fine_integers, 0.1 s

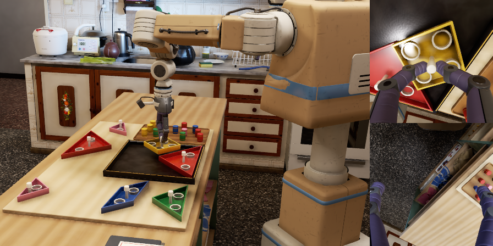R 400 -89 1172, 0 0 -100, 0 100 0, 126, tips 0 -74 146, 0 74 147. L 406 351 915, 0 0 -100, 98 -18 0, 7, tips 0 13 145, 0 -11 146. Base. Camera -867 960 1430, 83 -45 -31, -47 -88 3
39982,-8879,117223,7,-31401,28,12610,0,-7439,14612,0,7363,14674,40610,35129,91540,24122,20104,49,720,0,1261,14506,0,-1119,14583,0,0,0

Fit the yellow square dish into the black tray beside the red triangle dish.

39983,-8865,117223,7,-31395,9,12610,0,-7436,14613,0,7361,14675,40535,35122,90488,24159,20124,-50,0,0,-806,13429,0,1960,12792,-11,16,-2
